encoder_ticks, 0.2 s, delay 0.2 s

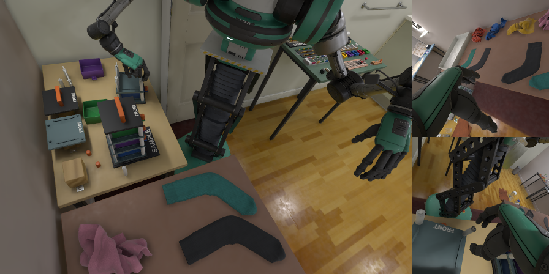R joints -49 52 32 116 95 -91 -106, 177 -368 961, -1 3 -100, -29 96 3, 43, tips 15 18 124, 24 75 125, 6 76 125, -10 40 65, -22 40 57. L joints -2 44 35 124 54 -97 3, 380 431 1175, 1 0 -100, -100 0 -1, 96, tips 15 12 123, 21 -106 124, 4 -106 126, -13 -107 122, -28 -104 102. Torso joints 424. Base. Camera 825 50 1599, -60 -5 -80, -32 93 18
1496,2640,2406,3363,3131,1008,838,43,15,18,124,24,75,125,6,76,125,-10,40,65,-22,40,57,2022,2553,2443,3456,2665,946,2080,96,15,12,123,21,-106,124,4,-106,126,-13,-107,122,-28,-104,102,424,0,0,2048

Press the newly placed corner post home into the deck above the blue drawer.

1500,2645,2417,3354,3126,1007,838,43,15,18,124,24,76,126,6,76,125,-10,41,65,-22,40,59,2022,2553,2444,3456,2665,946,2080,96,15,12,123,21,-106,124,4,-106,126,-13,-107,122,-28,-104,102,424,0,0,2048
